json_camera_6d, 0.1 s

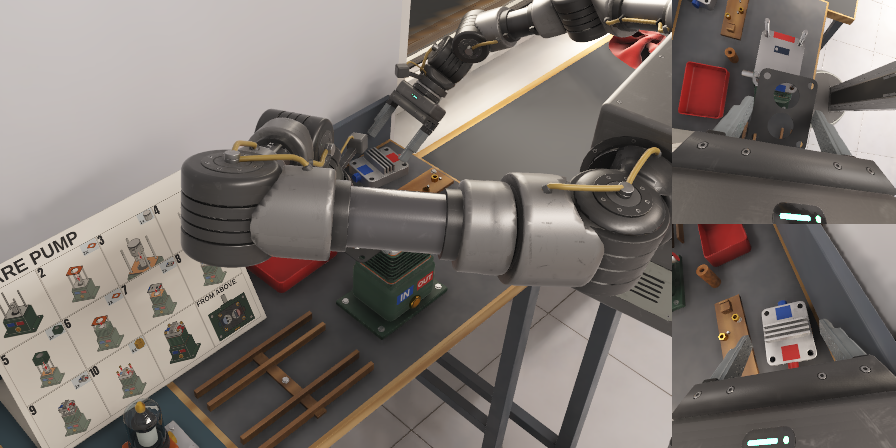R 110 -166 1758, -59 79 18, -57 -56 61, 94. L 44 10 1313, 39 40 83, 68 48 -55, 81. Camera 1128, 0 -74 -67
{"right": {"position": [0.110, -0.166, 1.758], "rotation": [-0.576, -0.257, -0.776, -0.567, -0.558, 0.606], "gripper": 0.094}, "left": {"position": [0.044, 0.010, 1.313], "rotation": [0.618, -0.781, 0.086, 0.684, 0.481, -0.549], "gripper": 0.081}}

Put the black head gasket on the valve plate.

{"right": {"position": [0.110, -0.167, 1.758], "rotation": [-0.576, -0.257, -0.776, -0.566, -0.559, 0.606], "gripper": 0.094}, "left": {"position": [0.080, -0.026, 1.341], "rotation": [0.627, -0.773, 0.094, 0.684, 0.489, -0.541], "gripper": 0.078}}
